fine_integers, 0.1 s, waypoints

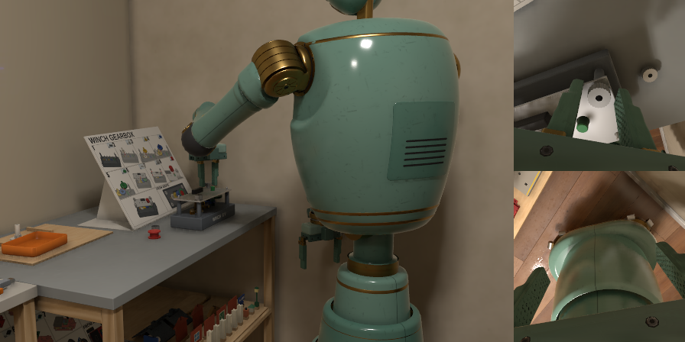R 283 -39 683, 0 0 -100, 0 -100 0, 110. L 552 207 904, 0 0 -100, 8 -100 0, 34. Base. Camera -1011 868 1202, 87 -47 -15, -47 -88 0
28253,-3912,68264,31413,0,-9,11000,55249,20709,90411,-31383,-1275,16,3384,0,0,0

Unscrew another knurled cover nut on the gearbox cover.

28251,-3900,68308,31415,0,-3,11000,55253,20683,90400,-31241,3064,34,0,-6,-4,-2
